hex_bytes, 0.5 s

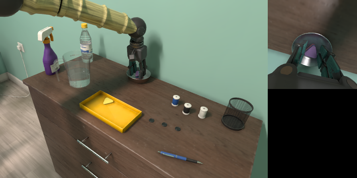R 45 478 833, 9 99 9, -83 3 56, 42. Camera 520, 3 57 82, 100 -5 0

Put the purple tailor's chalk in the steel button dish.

7FC8078348057EE8017D5
